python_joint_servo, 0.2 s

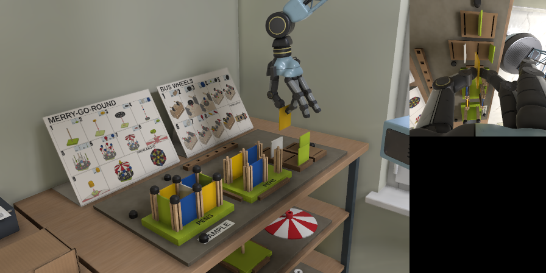R joints 24 50 47 100 -44 56 -160, 714 90 218, -8 -4 -100, -92 -38 9, 0, tips 0 -11 174, 30 102 174, 0 8 177, -30 96 176. Torso joints 620. Camera -377 849 627, 86 -36 -36, -40 -91 -5
arm.servo_j([0.416, 0.869, 0.815, 1.744, -0.769, 0.982, -2.795])
arm.gripper.move(0.000)
arm.move_thumb(0.000, -0.011, 0.174)
arm.move_index(0.030, 0.102, 0.174)
arm.move_middle(0.000, 0.008, 0.177)
arm.move_ring(-0.030, 0.096, 0.176)
torso.move(0.620)

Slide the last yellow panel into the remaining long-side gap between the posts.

arm.servo_j([0.378, 0.834, 0.825, 1.825, -0.759, 0.943, -2.713])
arm.move_thumb(0.000, 0.018, 0.156)
arm.move_index(0.030, 0.107, 0.170)
arm.move_middle(0.000, -0.037, 0.144)
arm.move_ring(-0.030, 0.095, 0.176)
